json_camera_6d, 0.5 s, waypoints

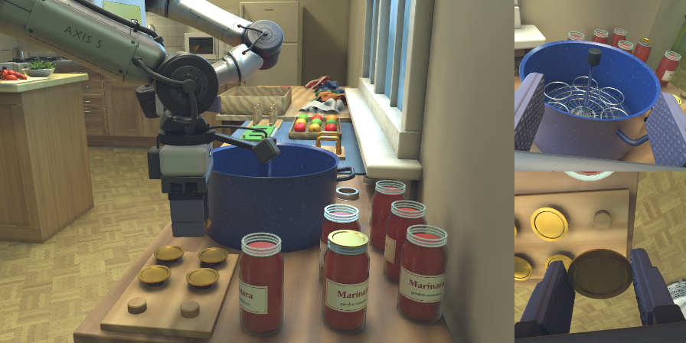R -85 60 601, 1 96 28, 0 28 -96, 50. L -128 -146 1036, 74 18 -64, -67 21 -72, 86. Base. Camera 378, 0 -96 -28
{"right": {"position": [-0.085, 0.060, 0.601], "rotation": [1.000, -0.010, 0.000, 0.003, 0.280, -0.960], "gripper": 0.050}, "left": {"position": [-0.128, -0.146, 1.036], "rotation": [-0.002, -0.961, -0.275, -0.668, 0.206, -0.715], "gripper": 0.086}, "base": [0.000, 0.000, 0.000]}

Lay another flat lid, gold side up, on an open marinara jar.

{"right": {"position": [0.004, 0.051, 0.591], "rotation": [1.000, -0.011, -0.001, 0.002, 0.279, -0.960], "gripper": 0.045}, "left": {"position": [-0.127, -0.146, 1.036], "rotation": [-0.002, -0.961, -0.276, -0.668, 0.206, -0.715], "gripper": 0.086}, "base": [0.000, 0.000, 0.000]}
